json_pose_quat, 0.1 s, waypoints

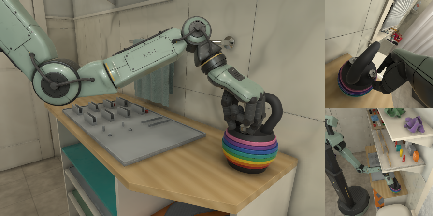R 228 -648 137, 12 -8 -99, -53 -84 0, 16, tips 20 32 148, 20 81 150, 8 53 89, -13 48 79. Base. Camera -331 -515 345, 95 13 -29, 14 -99 1
{"arm": {"position": [0.228, -0.648, 0.137], "rotation": [0.020, 0.958, -0.278, 0.069], "gripper": 0.016, "thumb": [0.020, 0.032, 0.148], "index": [0.020, 0.081, 0.150], "middle": [0.008, 0.053, 0.089], "ring": [-0.013, 0.048, 0.079]}, "base": [0.000, 0.000, 0.000]}

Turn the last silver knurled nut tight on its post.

{"arm": {"position": [0.249, -0.677, 0.137], "rotation": [0.015, 0.959, -0.275, 0.064], "gripper": 0.015, "index": [0.019, 0.080, 0.150]}, "base": [0.000, 0.000, -0.001]}
